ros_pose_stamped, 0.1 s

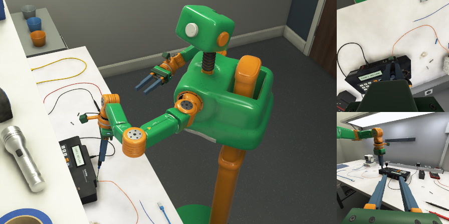R 316 -39 187, 32 94 -10, 94 -33 -9, 35. L 329 297 132, 7 25 -97, -54 82 17, 12. Camera -226 1249 1353, 23 -70 -68, -94 -35 4
right_pose: {position: {x: 0.3157, y: -0.0395, z: 0.1874}, orientation: {x: -0.623, y: -0.403, z: -0.528, w: 0.414}}
right_gripper: {position: 0.0348}
left_pose: {position: {x: 0.3288, y: 0.2971, z: 0.1322}, orientation: {x: -0.277, y: 0.952, z: 0.109, w: 0.070}}
left_gripper: {position: 0.0117}

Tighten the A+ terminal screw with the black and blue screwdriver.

right_pose: {position: {x: 0.3162, y: -0.0394, z: 0.1872}, orientation: {x: -0.623, y: -0.402, z: -0.528, w: 0.414}}
left_pose: {position: {x: 0.3306, y: 0.2956, z: 0.1310}, orientation: {x: -0.419, y: 0.899, z: 0.095, w: 0.081}}
left_gripper: {position: 0.0000}
